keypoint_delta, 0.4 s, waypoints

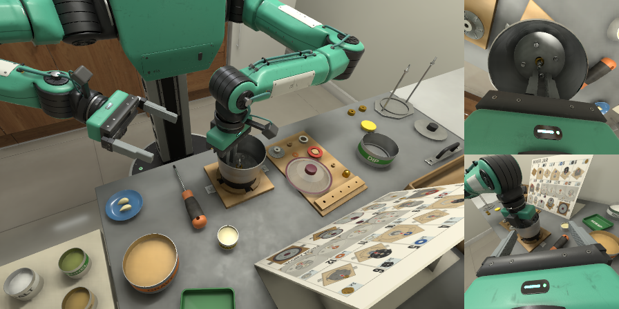R -126 368 381, 94 26 -23, -23 0 -97, 110. L 17 488 425, 0 100 0, -60 0 -80, 15. Base. Camera 550, 4 74 67, 100 -6 0

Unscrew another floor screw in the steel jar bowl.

R500500499499499501499501501 L500501500508499512490499488 B500500500
